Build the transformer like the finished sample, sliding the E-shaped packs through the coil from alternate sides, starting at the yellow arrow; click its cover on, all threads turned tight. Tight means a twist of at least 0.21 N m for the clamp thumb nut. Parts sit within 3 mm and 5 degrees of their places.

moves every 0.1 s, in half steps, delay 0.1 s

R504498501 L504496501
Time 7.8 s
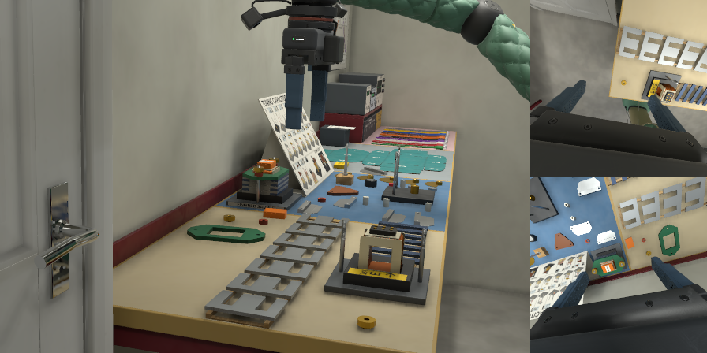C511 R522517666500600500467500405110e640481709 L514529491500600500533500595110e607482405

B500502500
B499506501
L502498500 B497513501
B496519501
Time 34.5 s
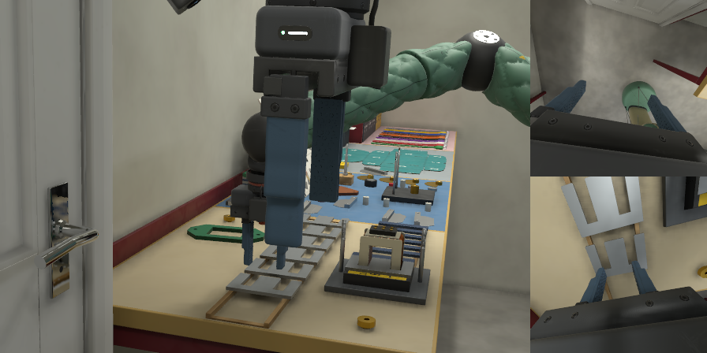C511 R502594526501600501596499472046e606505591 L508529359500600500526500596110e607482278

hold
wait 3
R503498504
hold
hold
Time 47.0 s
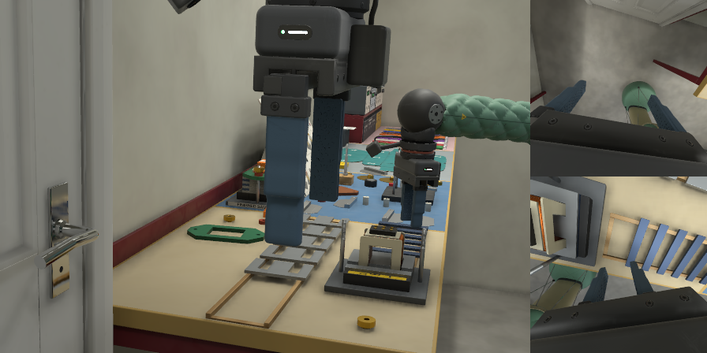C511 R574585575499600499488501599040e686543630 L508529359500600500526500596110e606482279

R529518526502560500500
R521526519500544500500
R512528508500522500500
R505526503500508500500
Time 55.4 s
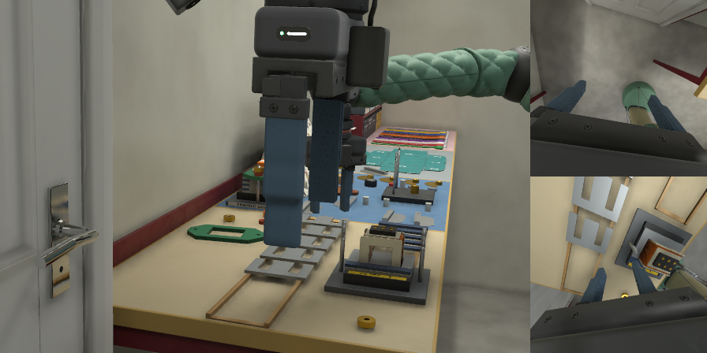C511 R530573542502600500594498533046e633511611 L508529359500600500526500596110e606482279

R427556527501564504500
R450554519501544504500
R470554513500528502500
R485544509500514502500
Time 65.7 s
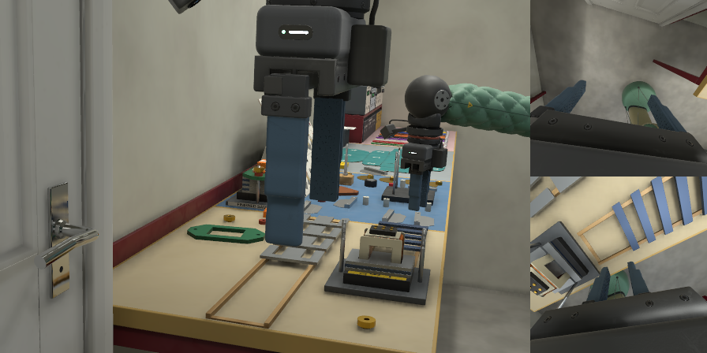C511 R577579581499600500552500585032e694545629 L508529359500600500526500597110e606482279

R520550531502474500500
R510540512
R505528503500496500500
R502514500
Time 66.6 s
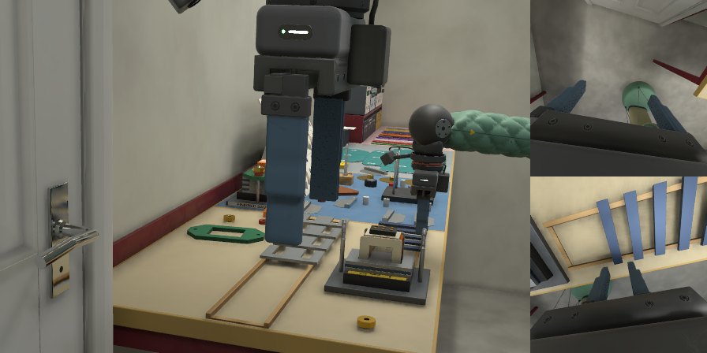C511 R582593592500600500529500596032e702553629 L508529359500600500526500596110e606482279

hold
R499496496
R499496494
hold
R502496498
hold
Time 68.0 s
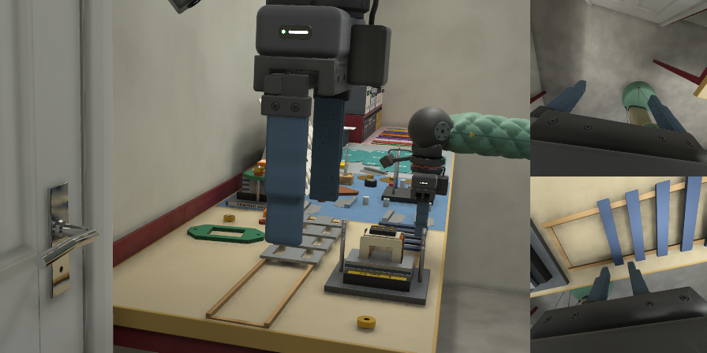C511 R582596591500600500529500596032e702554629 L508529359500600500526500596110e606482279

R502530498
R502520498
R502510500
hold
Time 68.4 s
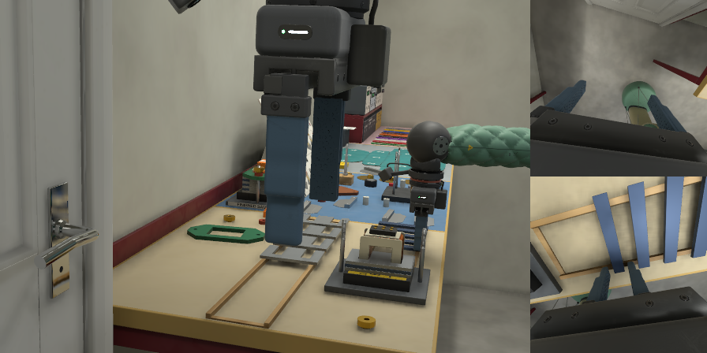C511 R582603591500600500528500596032e703555629 L508529359500600500526500596110e606482279

hold
R502496498500500500467
hold
hold
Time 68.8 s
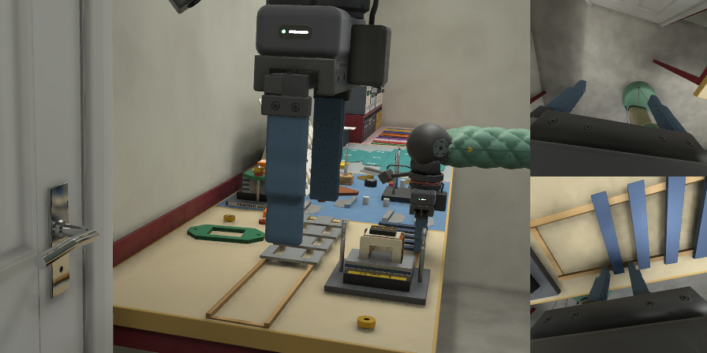C511 R582603591500600500528500596022e703555629 L508529359500600500526500596110e606482279

hold
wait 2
R502484498
R499470496
R498450488e484476501
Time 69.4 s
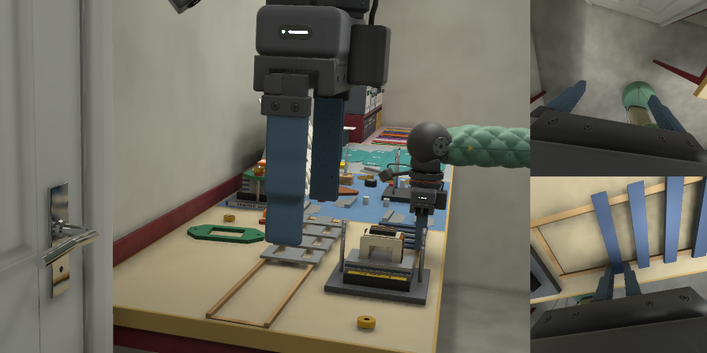C511 R582601591500600500528500596018e703555629 L508529359500600500526500596110e606482279

R494438475
R483434450
R475438425
R469448404500498498500e423430499
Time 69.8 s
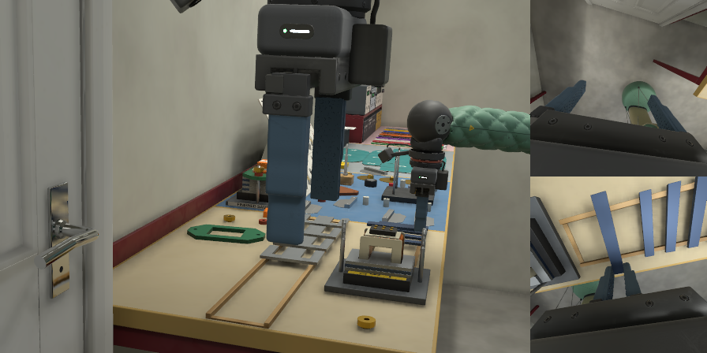C511 R580590584500600500528500596018e698550630 L508529359500600500526500597110e606482279

R465458392
R466472394500500498500
R469484402
R476500421e427452486
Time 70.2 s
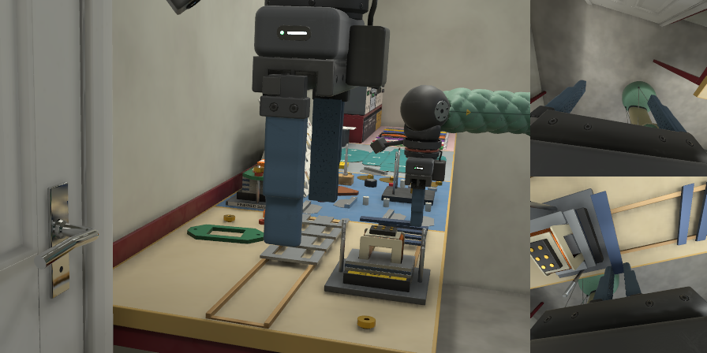C511 R573582563502600500527500596018e682536629 L508529359500600500526500596110e606482279

R482512442498498500500
R490518467
R498522486
R502514498
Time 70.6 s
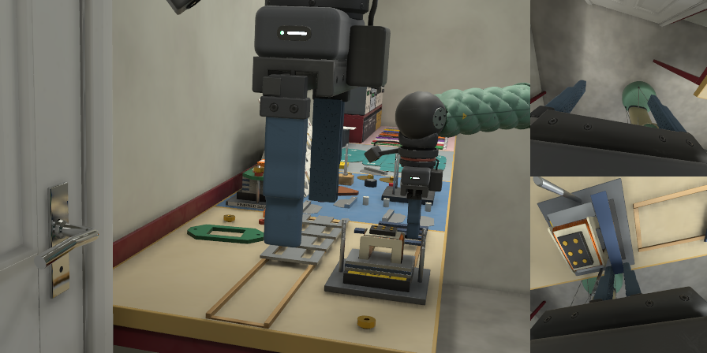C511 R569586552502600499526500596018e671529626 L508529359500600500526500596110e606482279

hold
R502496500500500500500
hold
hold
hold
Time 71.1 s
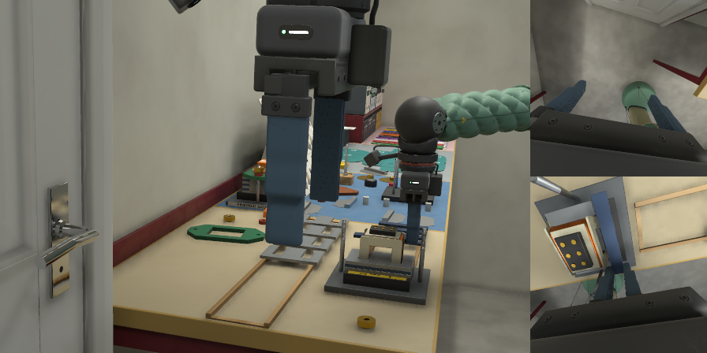C511 R569587552502600499526500596018e670530626 L508529359500600500526500597110e606482279

hold
hold
R504498501
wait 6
R502504498
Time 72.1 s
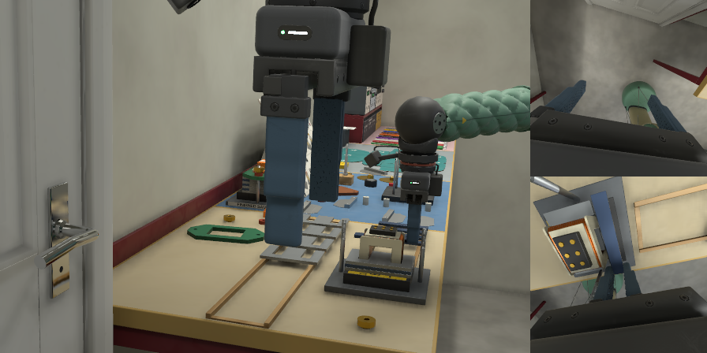C511 R569587552502600499526500596018e670530627 L508529359500600500526500596110e606482279

R499512496
R499516496
R499516496502500500500
R501514496
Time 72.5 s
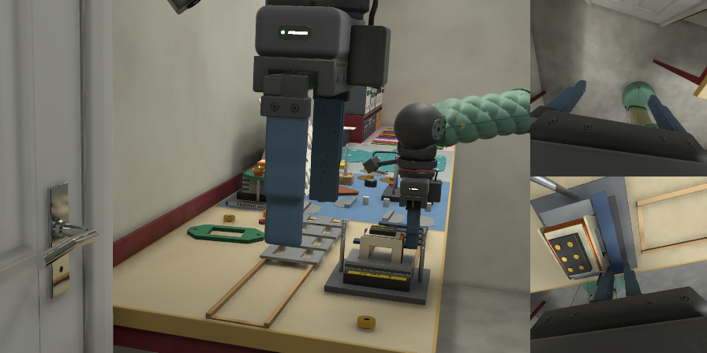C511 R569590551502600499526500596018e670530627 L508529359500600500526500596110e606482279

R502510498
R501504496
R501500496
R501498496
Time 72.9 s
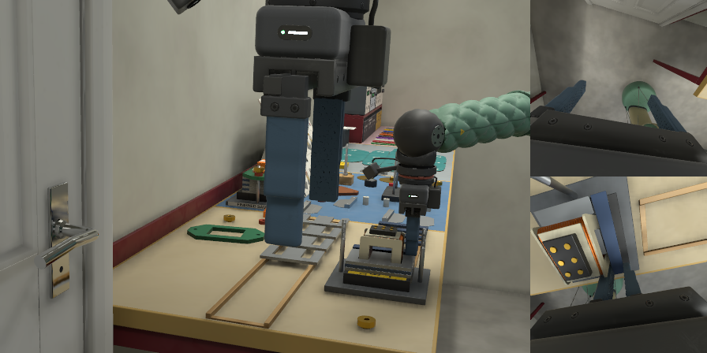C511 R569593550503600500526499596018e668531627 L508529359500600500526500596110e606482279

R502498498500500502510
R500498500500500502507
hold
R502496500
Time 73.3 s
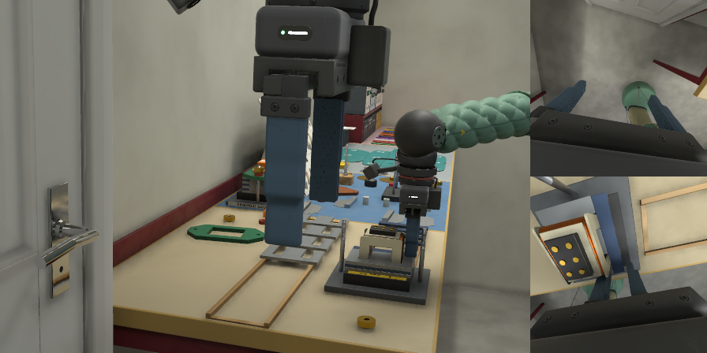C511 R569593550502600500526499596026e668531627 L508529359500600500526500596110e606482279

hold
hold
R502498500
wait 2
R502486500
R500470500
R498446500500502500500e493476493
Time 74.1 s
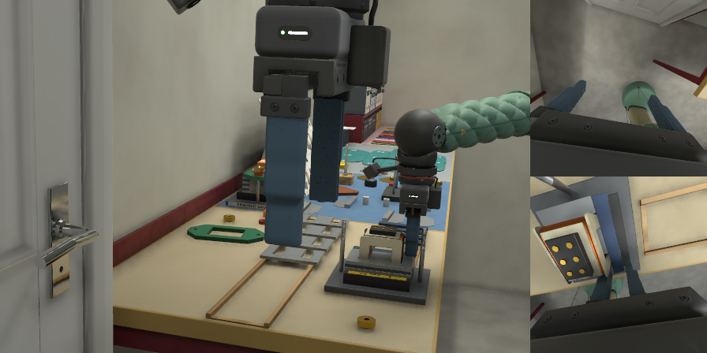C511 R569592550502600500526499596025e668531626 L508529359500600500526500596110e606482279

R496428503500506500500e492470491
R487414506500514500500e488464490
R474412513500524500500e480462487
R455430520502538500500e465460484
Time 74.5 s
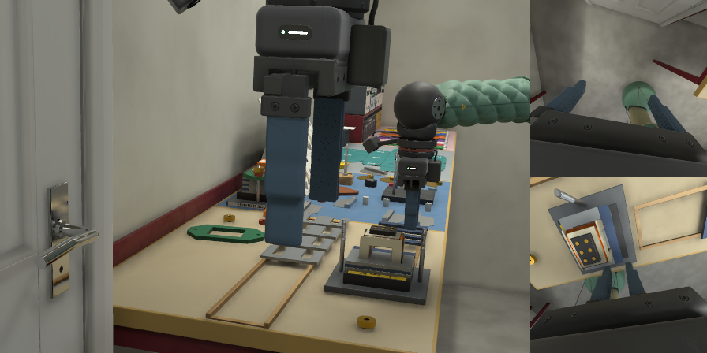C511 R567578551502600500531500595025e668525625 L508529359500600500526500596110e606482279

R440450527502552500511e454462481
R422476532502568500500e446466481
R411498538502578502500e437470478
R404518541502582502500e429476478
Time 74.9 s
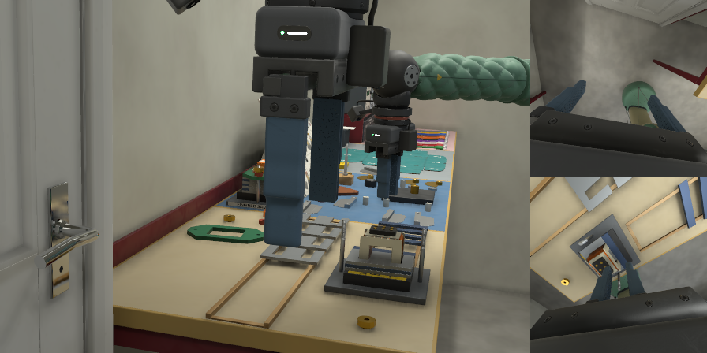C511 R554567556502600500564499577028e661517622 L508529359500600500526500597110e606482279

R404530543502584502510e427482478
R406544543502584502500e425488476
R407550540502580502500e423494475
R415556537502574502500e425502476
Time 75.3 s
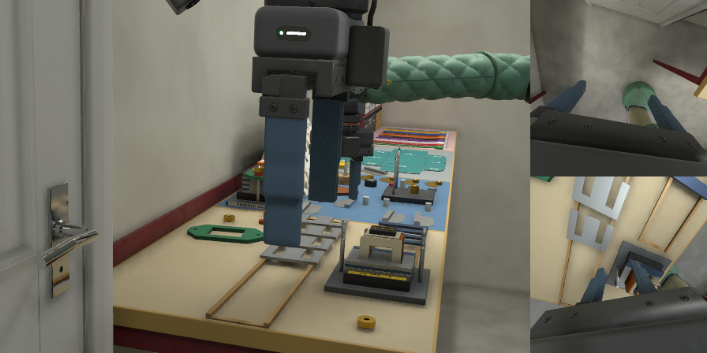C511 R533573564502600500596498526046e648513617 L508529359500600500526500596110e606482279

R430558530503562504500e434508481
R449560525503546504500e445514485
R470554515500528502500e460516491
R489544508500514502500
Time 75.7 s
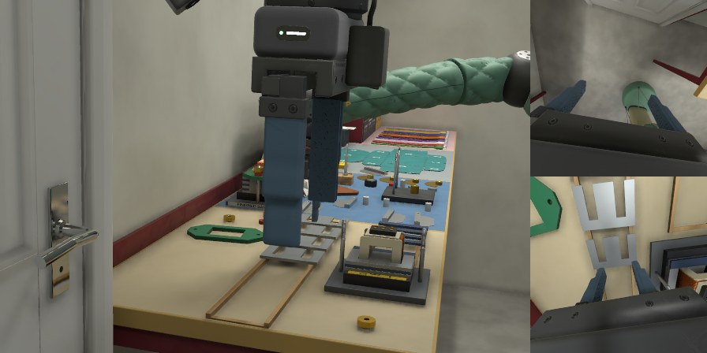C511 R517586571501600501598499480046e635514613 L508529359500600500526500596110e606482278

R498534502
R502516500
hold
hold
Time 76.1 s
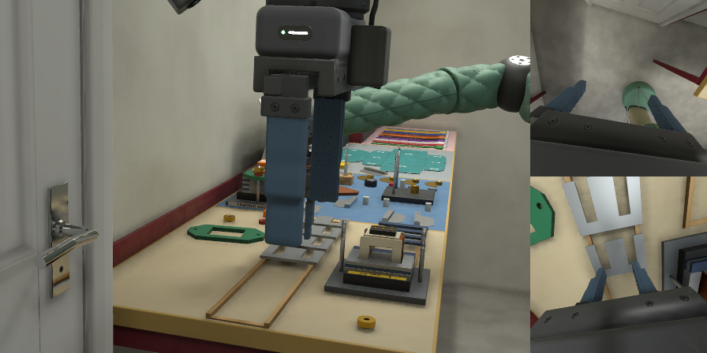C511 R515594571501600501597499474046e633516613 L508529359500600500526500596110e606482278

hold
hold
R502508500
R502522500498500500500
R502532502
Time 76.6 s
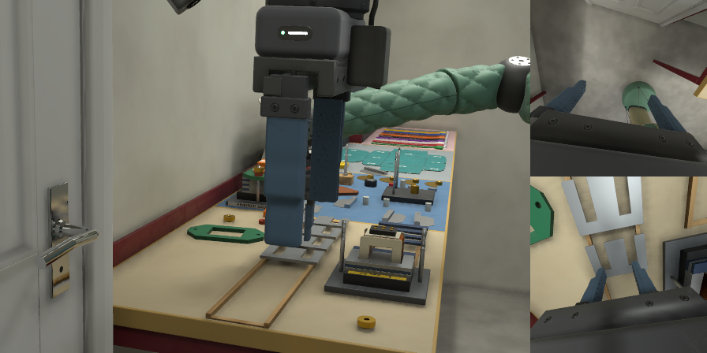C511 R515595571501600501597500474046e633517613 L508529359500600500526500597110e606482278

R502536502e485530505
R502532500e485538507
R502524500e489534506
R502510500e488518500
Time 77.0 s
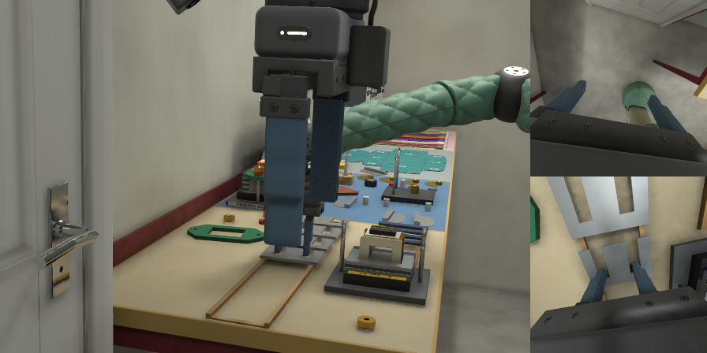C511 R515603571501600500597499474046e632522614 L508529359500600500526500596110e606482278

Re487510498
hold
R502498502500500500460
R502498502500500500460
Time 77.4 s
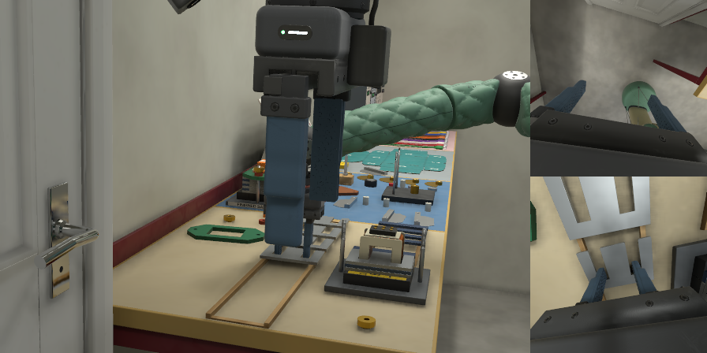C511 R515603571501600500597499474046e632524615 L508529359500600500526500596110e606482278

R502498500500500500460
R502496500500500502490
R502496500500500502490
R502498500500500500490
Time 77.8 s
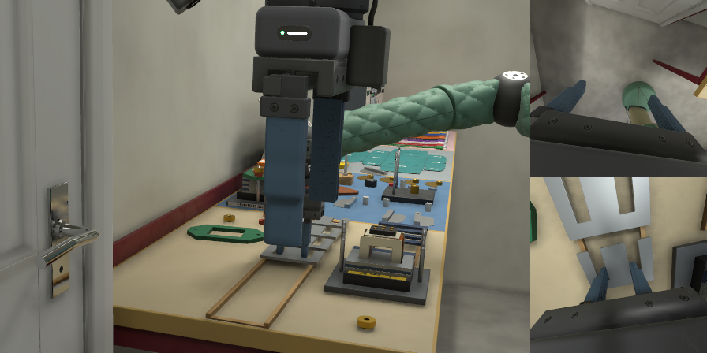C511 R515604571500600500597500474037e632524615 L508529359500600500526500596110e606482278

hold
hold
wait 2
R502484500
R502466500500498502500
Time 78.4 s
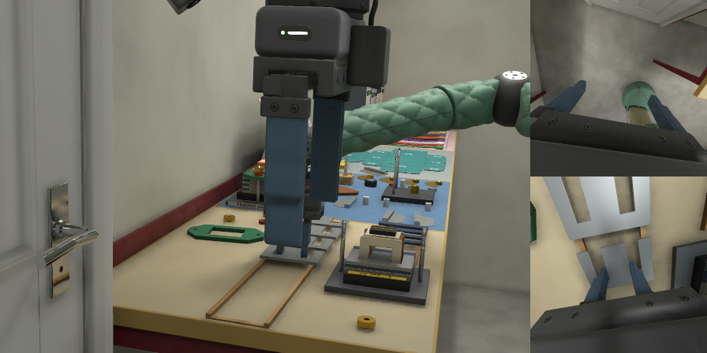C511 R515604571501600500597499474037e632524615 L508529359500600500526500596110e606482278

R508442499500488502500
R516426497500472500500
R528422495500448500500e514482500
R539426493500428500500e523486504
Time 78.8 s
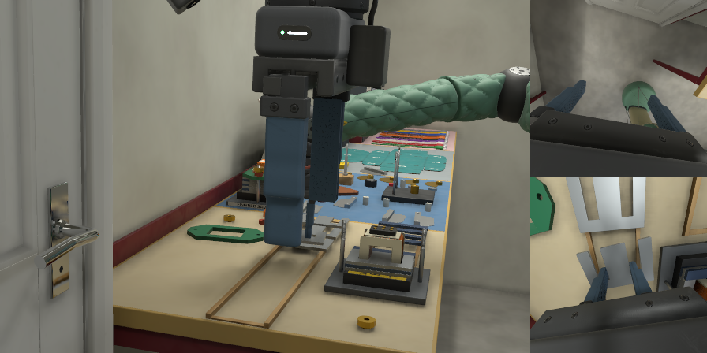C511 R517592571500600500599500489037e635522615 L508529359500600500526500596110e606482278

R545436492500416500500e526496508
R545446492500412500500e524502508
R543456493500412500500e522506508
R545460490500410500500e522506508
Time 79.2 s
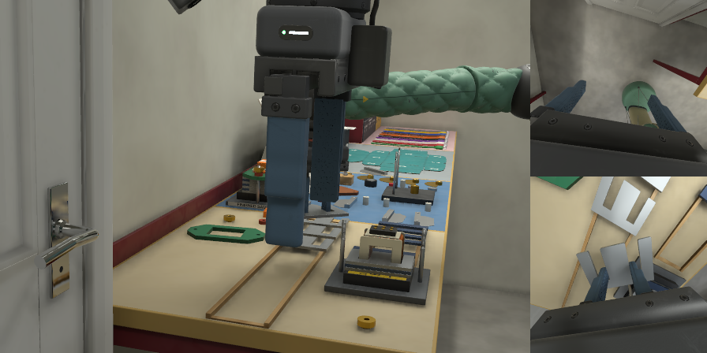C511 R526580569500600500588500548037e643520618 L508529359500600500526500597110e606482278

R545464490500410500500e522510510
R545468490500412500500e520512509
R545474492500412500500e520512509
R545478492500410500500e522512508
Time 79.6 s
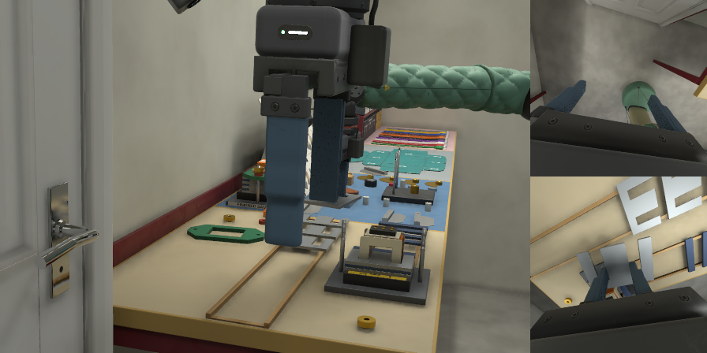C511 R536573568500600500539500592037e650522621 L508529359500600500526500596110e606482278

R545482492500412500500e520514509
R545488490500412500500e520516509
R545492490500410500500e520518509
R545496490500410498500e520520509
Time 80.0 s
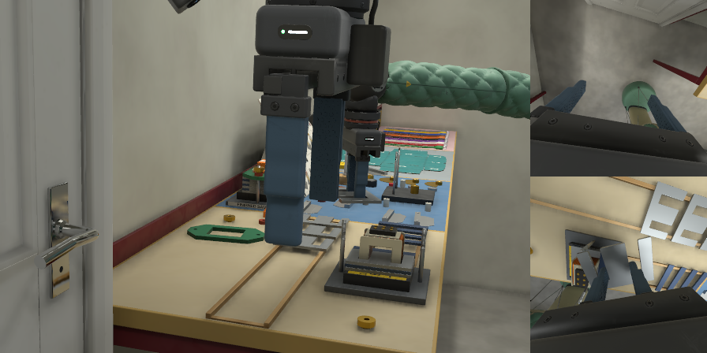C511 R545571566499600500474499597037e657525623 L508529359500600500526500596110e606482278

R545506492500412498500e520522509
R545516490500412500500e524524510
R543534491500414500500e522528510
R539550491500422500500e518532509
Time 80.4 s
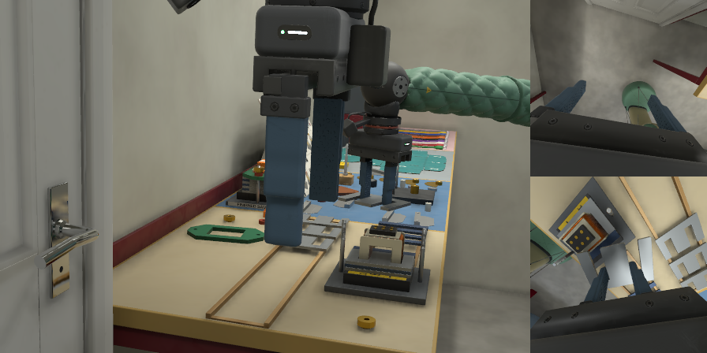C511 R554574564499600501420499560037e663530626 L508529359500600500526500596110e606482279

R528564495500444500500e512534508
R520570497498464500500e507526505
R510556498e498518502
R506536497500496500500
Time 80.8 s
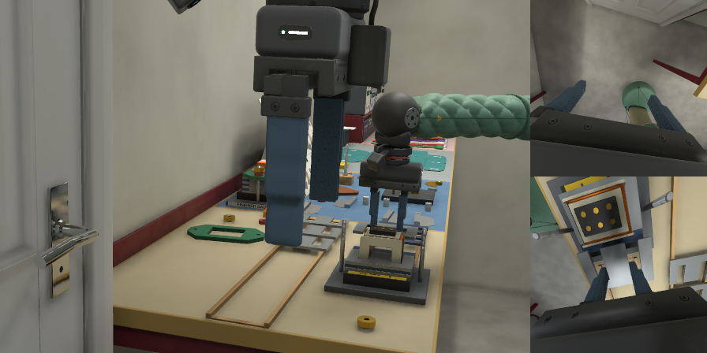C511 R559588564500600500404500527037e668537628 L508529359500600500526500597110e606482279

R502514498
hold
hold
R502496500
R502496500
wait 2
